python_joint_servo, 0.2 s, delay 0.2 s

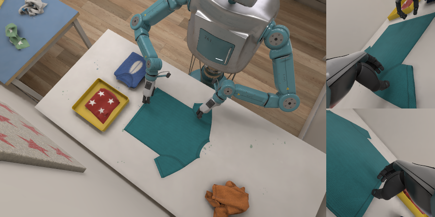R joints 46 43 -59 111 23 -67 53, 513 -176 46, 7 1 -100, 98 16 7, 35, tips 15 22 124, 21 72 125, 4 72 126. L joints 44 46 -70 129 14 -73 61, 416 128 46, 7 -2 -100, -95 29 -7, 35, tips 15 -22 124, 21 -72 125, 4 -72 126. Torso joints 307. Base. Camera 841 211 1196, -26 -23 -94, -57 82 -5
right.servo_j([0.801, 0.757, -1.036, 1.944, 0.394, -1.172, 0.925])
right.gripper.move(0.035)
right.move_thumb(0.015, 0.022, 0.124)
right.move_index(0.021, 0.072, 0.125)
right.move_middle(0.004, 0.072, 0.126)
left.servo_j([0.763, 0.808, -1.215, 2.249, 0.252, -1.274, 1.068])
left.gripper.move(0.035)
left.move_thumb(0.015, -0.022, 0.124)
left.move_index(0.021, -0.072, 0.125)
left.move_middle(0.004, -0.072, 0.126)
torso.move(0.307)
base.move(0.000, 0.000, 0.000)

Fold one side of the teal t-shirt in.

right.servo_j([0.803, 0.753, -1.037, 1.933, 0.398, -1.167, 0.920])
right.move_middle(0.004, 0.072, 0.125)
left.servo_j([0.765, 0.805, -1.214, 2.240, 0.257, -1.269, 1.065])
left.gripper.move(0.036)
base.move(-0.065, 0.000, 0.002)
